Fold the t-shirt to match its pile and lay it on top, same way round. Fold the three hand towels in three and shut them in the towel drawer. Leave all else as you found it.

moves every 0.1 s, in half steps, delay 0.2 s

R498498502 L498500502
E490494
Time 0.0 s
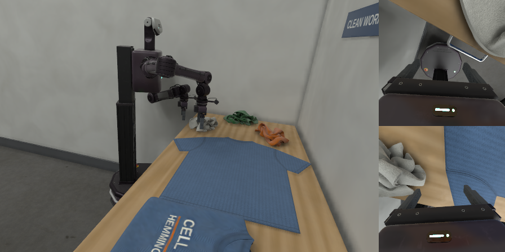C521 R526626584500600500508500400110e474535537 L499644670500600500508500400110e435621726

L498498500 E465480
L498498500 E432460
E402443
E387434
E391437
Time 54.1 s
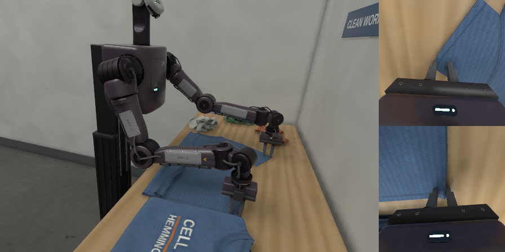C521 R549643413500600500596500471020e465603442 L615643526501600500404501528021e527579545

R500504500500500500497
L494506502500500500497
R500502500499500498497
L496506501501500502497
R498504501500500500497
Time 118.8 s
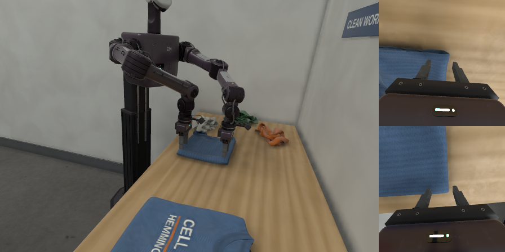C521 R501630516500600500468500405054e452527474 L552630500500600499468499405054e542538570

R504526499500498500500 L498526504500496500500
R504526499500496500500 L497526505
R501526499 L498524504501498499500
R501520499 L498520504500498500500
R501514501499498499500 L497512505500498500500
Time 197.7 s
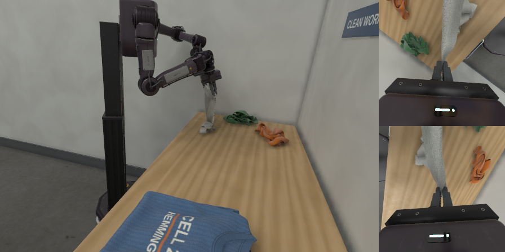C521 R543575580533594506593466517005e453559537 L532575640533594506407533483004e480496701

E453509
E425515
E413518
E423516
E451510
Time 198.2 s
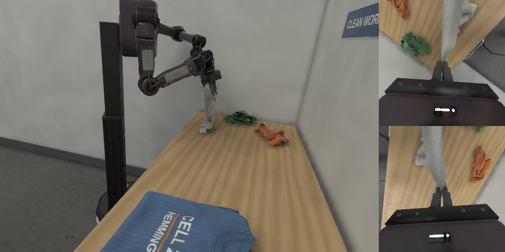C521 R543575580533594506593466517005e453559537 L532575640533594506407533483004e480496701

hold
hold
hold
hold
hold
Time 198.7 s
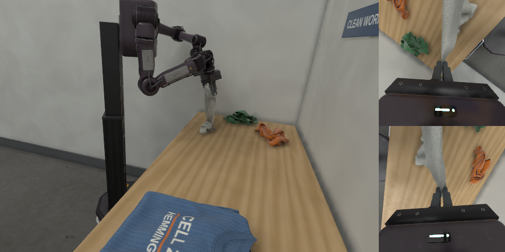C521 R543575580533594506593466517005e453559537 L532575640533594506407533483004e480496701

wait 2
B495497496
B487492490
B478487483
R491494490502500498500 B470483477
R491496491 B463478471
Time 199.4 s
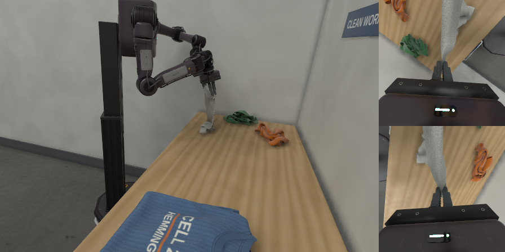C521 R540575576533594504593467515005e450559535 L531575636532594505407533485004e480496698

B457475466
B451472461
B447470458
B444468456
B442468455
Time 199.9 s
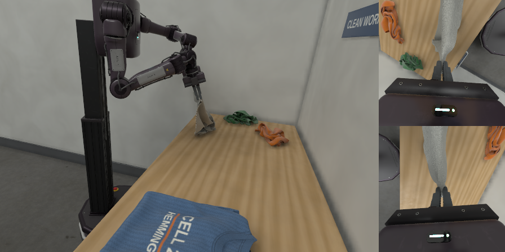C521 R516575543534594501594466503005e423559517 L514575604533594502406533497004e473496675

B442468454
L496498500500502498500 B443468455
B444469457
R500498502 L500500502 B448471459
B454473463
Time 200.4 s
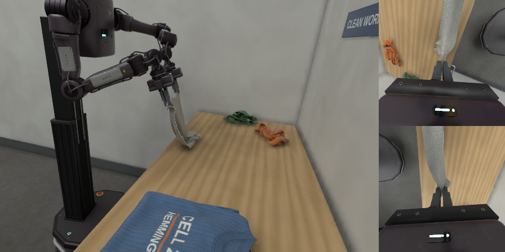C521 R477575505534594495593466486005e382559495 L485575565534594496407534513004e458496643

B459476468
B466480473
B474485479
B482489485
B490494492
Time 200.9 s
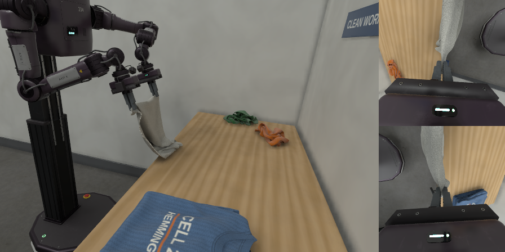C521 R444575482533594491590466475005e347559484 L461574541533594492409534525004e442496620

hold
hold
hold
hold
hold
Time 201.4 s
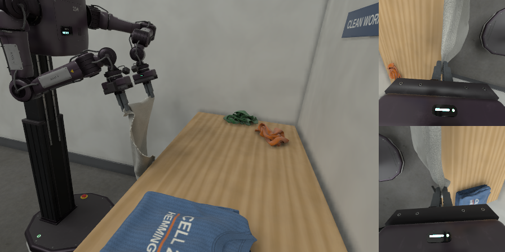C521 R440575479532594490590466473005e340559482 L458575538532594491410534527004e439496615

hold
hold
hold
hold
hold
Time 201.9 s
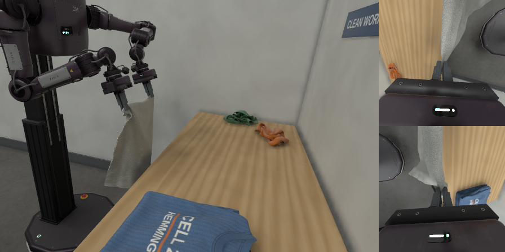C521 R439575479533594490590466473005e340559482 L457575537533594491410534527004e439496616

hold
hold
hold
hold
hold
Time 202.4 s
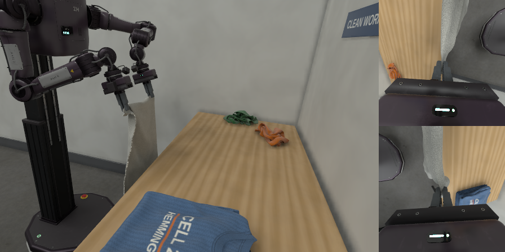C521 R440575479533594490590466473005e340559482 L457575538532594491410534527004e439496616

hold
hold
hold
hold
hold
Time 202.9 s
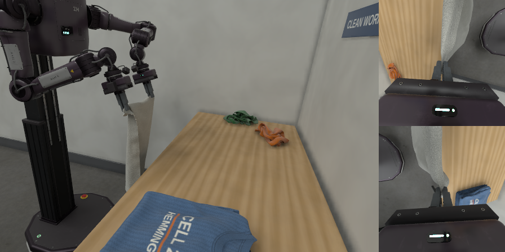C521 R440575479532594490590466473005e340559482 L457575538532594491410534527004e439496616

hold
hold
hold
hold
hold
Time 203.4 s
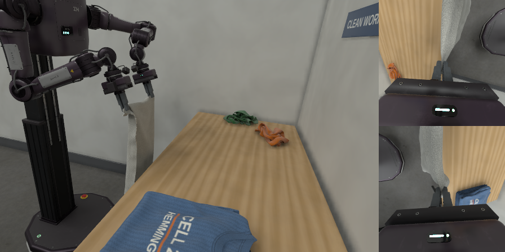C521 R440575479533594490590466473005e340559482 L457575538532594491410534527004e439496616

hold
hold
hold
hold
hold
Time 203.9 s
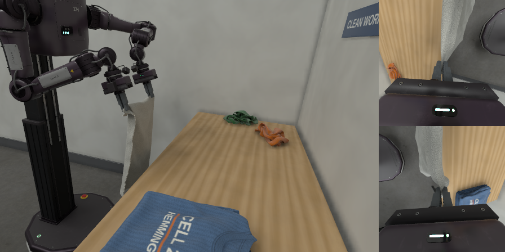C521 R440575479533594490590466473005e340559482 L457575538532594491410534527004e439496616

hold
hold
hold
hold
hold
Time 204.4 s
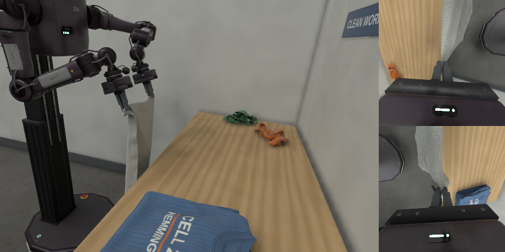C521 R440575479533594490590466473005e340559482 L457575538532594491410534527004e439496616

hold
hold
hold
hold
hold
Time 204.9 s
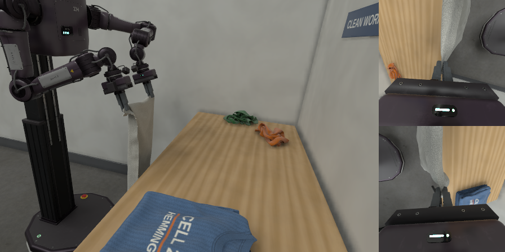C521 R440575479533594490590466473005e340559482 L457575538532594491410534527004e439496616

hold
hold
hold
hold
hold
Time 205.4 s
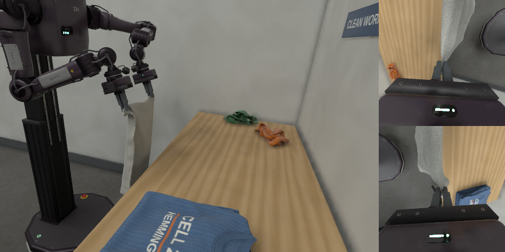C521 R440575479533594490590466473005e340559482 L457575538532594491410534527004e439496616

hold
hold
hold
hold
hold
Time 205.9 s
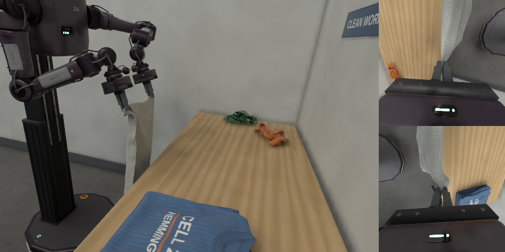C521 R440575479533594490590466473005e340559482 L457575538532594491410534527004e439496616

hold
hold
hold
hold
hold
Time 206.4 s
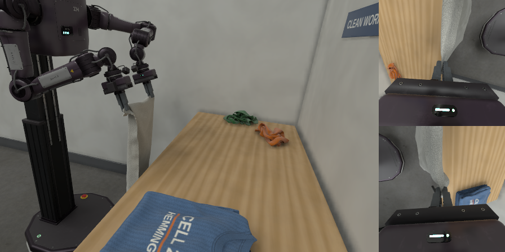C521 R440575479533594490590466473005e340559482 L457575538532594491410534527004e439496616

hold
hold
hold
hold
hold
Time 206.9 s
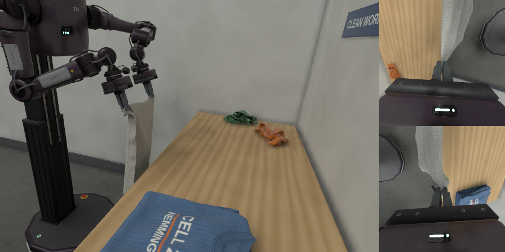C521 R440575479533594490590466473005e340559482 L457575538532594491410534527004e439496616

hold
hold
hold
hold
hold
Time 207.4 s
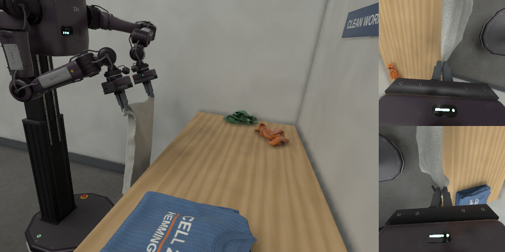C521 R440575479533594490590466473005e340559482 L457575538532594491410534527004e439496616

hold
hold
hold
hold
hold
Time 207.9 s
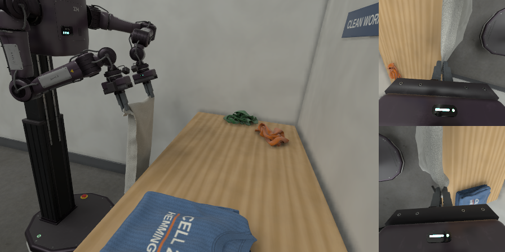C521 R440575479533594490590466473005e340559482 L457575538532594491410534527004e439496616

hold
hold
hold
hold
hold
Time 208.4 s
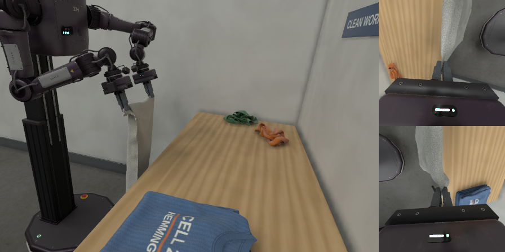C521 R440575479533594490590466473005e340559482 L457575538532594491410534527004e439496616

hold
hold
hold
hold
hold
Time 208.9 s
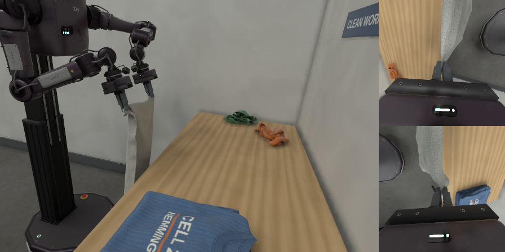C521 R440575479533594490590466473005e340559482 L457575538532594491410534527004e439496616

hold
hold
hold
R498482499499500496500 L498480501499500496500e502484499
R499462498498500492500 L499462498498502492500e505462503
R499444498497502489500 L501446498497502489500e507442502
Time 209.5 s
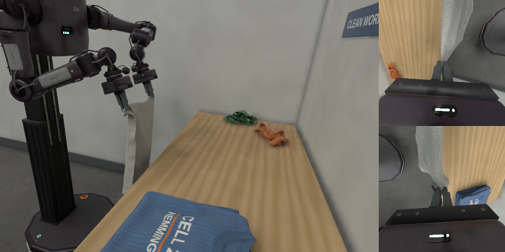C521 R440575479533594490590466473005e340559482 L457575538532594491410534527004e439496616

R501436498495502485500 L501436498495502485500e504434501
R503434497495500485500 L504434499495500485500e501430498
R503434497495500485500 L505434496495500485500e498430494
R505436496495502485500 L507436496495502485500e494430493
R505440496495502485500 L507438496495502485500e489430493
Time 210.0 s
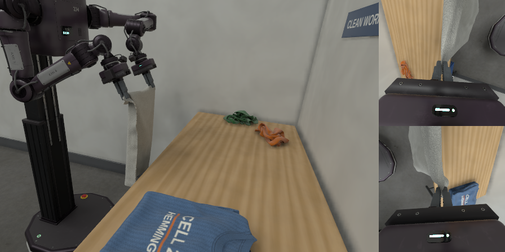C521 R441560478543589487586455474005e342559481 L459560537543590487414545526004e439480616

R505442496495500485500 L508440498495500485500e486438496
R507440496495500485500 L508440498495500485500e485446498
R511442495496500487500 L511442495496500487500e485452498
R517444493496500487500 L517444493496500487500e487464500
R524446491496500487500 L526446490496500487500e490478503
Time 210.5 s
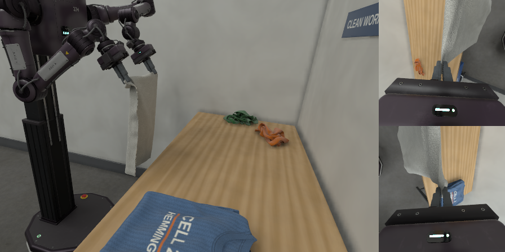C521 R443544477555582483578443475005e347558478 L461544536555582483422557524004e436462616

R530446489496500487500 L533446490496500487500
R538448487496500487500 L538448489496500487500
R542450485496500487500 L542448487495500485500
R542454485496500487500 L542452487495500485500
R538458487497500489500 L538456487496500487500
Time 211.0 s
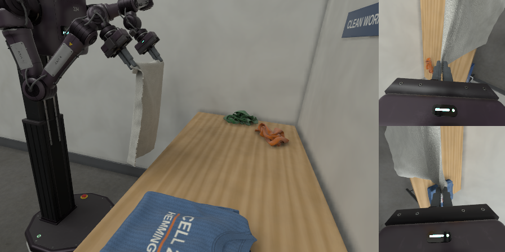C521 R451529475564574480571433478005e358556477 L470529534564574480429567522004e433455617

R531466486497500490500 L530466489497500490500
R522474491498500492500 L523476493498500492500
R509486495 L511486497
hold
hold
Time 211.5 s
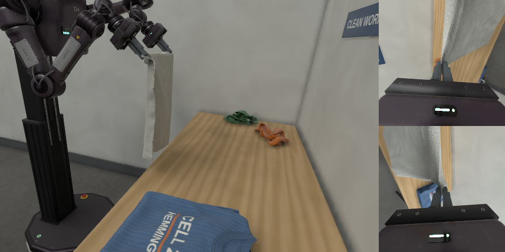C521 R461519471570567478564426480005e368551473 L480519531571567478436574520004e432454617

hold
hold
hold
hold
B502500500
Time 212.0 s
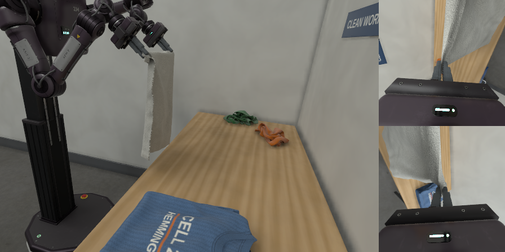C521 R462519471571567478564426480005e368551473 L480519531571567478436574520004e432454617

B507500500
B513500500
B518501500
B524501499
B530501499
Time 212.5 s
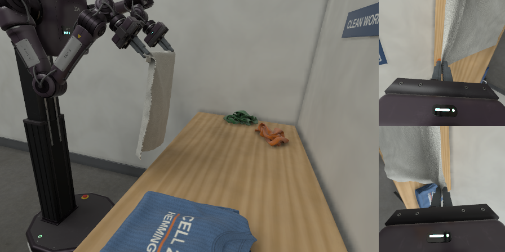C521 R463518471571567478564426480005e371551472 L482518530571567478436575520004e435454616

R500498500 B534501500
B538501500
B541501499
L496496499 B544501499
B546501499
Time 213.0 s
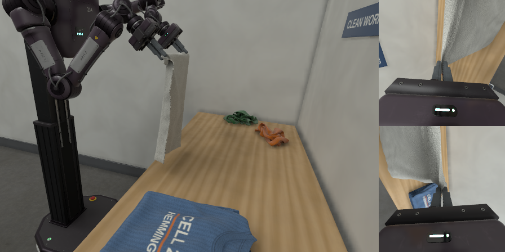C521 R481519466571567478564426480005e387551468 L500519525571567478436574520004e452454612

B548501499
B548501499
B547502500
B547502500
B545501499
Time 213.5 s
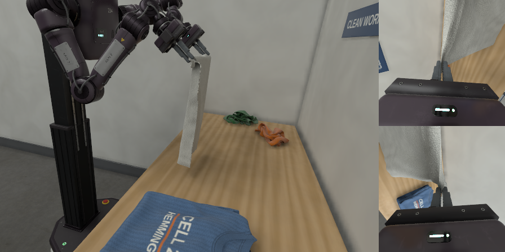C521 R506519459571567477564426480005e412551461 L525519518571567477436574520004e477454605

B542501499
B539501499
B536501499
B531501500
B526501500
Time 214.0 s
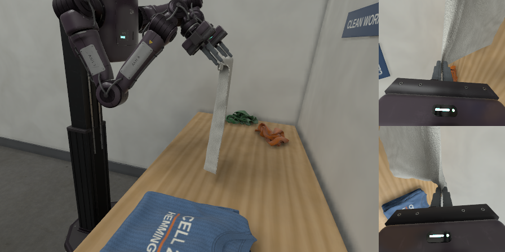C521 R529519452571567477564426480005e435551454 L548519511571567477436574520004e501454598

B521500500
B516500500
B510500500
hold
hold
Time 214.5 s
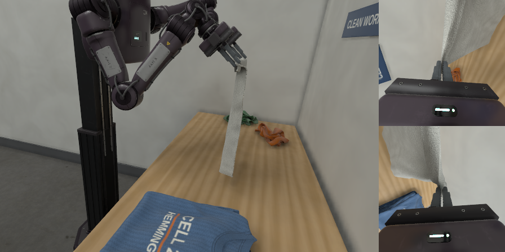C521 R542519448571567477564426480005e448551451 L561519507571567477436574520004e514454594

hold
hold
hold
hold
hold
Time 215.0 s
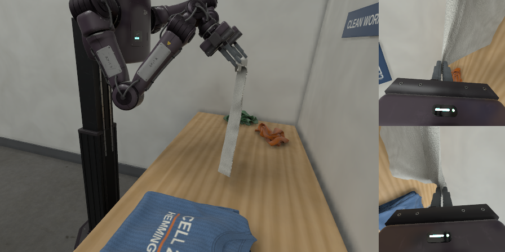C521 R542518448571567477564426480005e449551450 L561518507571567477436574520004e515454594

hold
hold
hold
hold
hold
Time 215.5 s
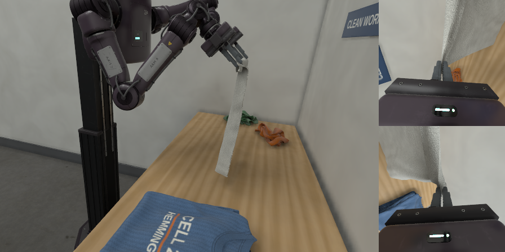C521 R543519448571567477564426479005e449551450 L562519507571567477436574520004e515454594

hold
hold
hold
hold
hold
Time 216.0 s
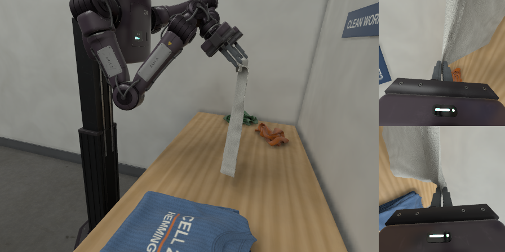C521 R543519448571567477564426479005e449551450 L562519507571567477436574520004e515454594

hold
hold
hold
hold
hold
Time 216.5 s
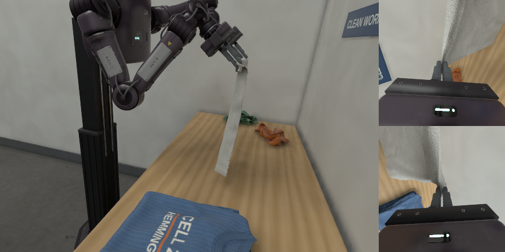C521 R543519448571567477564426480005e449551450 L562519507571567477436574520004e515454594

hold
hold
hold
hold
hold
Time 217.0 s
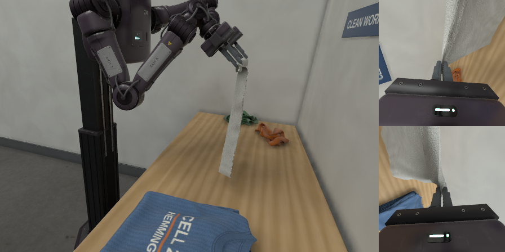C521 R543519448571567477564426479005e449551450 L562519507571567477436574520004e515454594

hold
hold
hold
hold
hold
